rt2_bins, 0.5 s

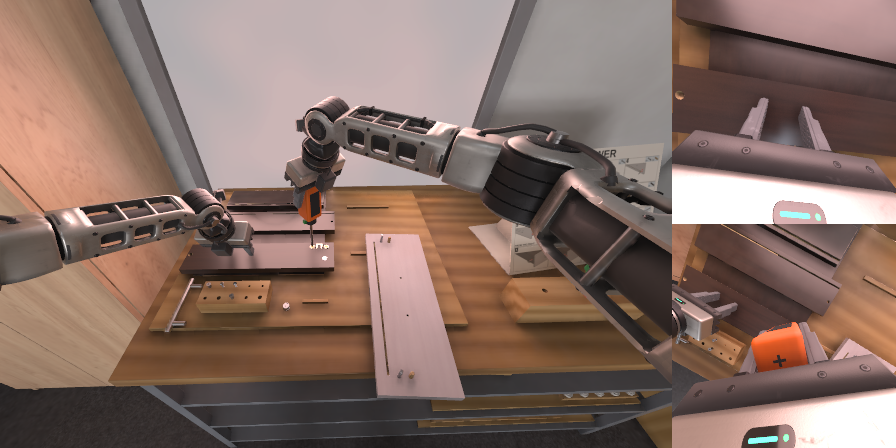R 604 8 202, 31 23 -92, 59 -81 0, 42. L 597 192 54, 37 -5 -93, -14 -99 0, 44. Base. Camera 118 -9 542, 75 -7 -66, -10 -99 0

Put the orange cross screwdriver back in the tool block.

0 130 130 161 128 128 128 181 129 128 141 128 128 128 152 128 128 128
